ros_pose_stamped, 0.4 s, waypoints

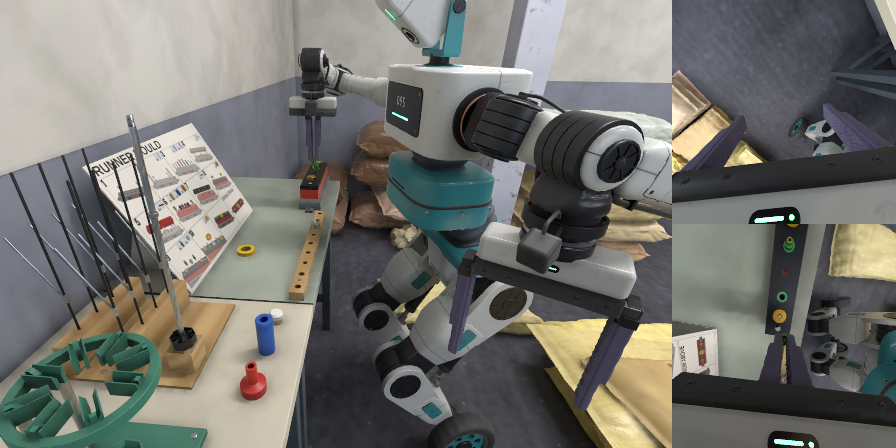R 311 -250 169, 0 0 -100, -96 28 0, 8. L 179 520 116, 0 0 -100, 71 -71 0, 128. Base. Camera 450 772 450, -18 -88 -44, -98 19 1
right_pose: {position: {x: 0.3114, y: -0.2503, z: 0.1686}, orientation: {x: -0.601, y: 0.799, z: 0.001, w: 0.002}}
right_gripper: {position: 0.0077}
left_pose: {position: {x: 0.1794, y: 0.5197, z: 0.1160}, orientation: {x: 0.924, y: 0.383, z: 0.002, w: 0.000}}
left_gripper: {position: 0.1280}
base: {forward: 0.0000, left: 0.0000, turn_left: 0.000}

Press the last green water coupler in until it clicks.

right_pose: {position: {x: 0.3065, y: -0.3118, z: 0.1406}, orientation: {x: -0.601, y: 0.799, z: -0.003, w: -0.001}}
right_gripper: {position: 0.0000}
left_pose: {position: {x: 0.1795, y: 0.5196, z: 0.1159}, orientation: {x: 0.924, y: 0.383, z: 0.002, w: 0.000}}
base: {forward: -0.0001, left: 0.0000, turn_left: 0.000}
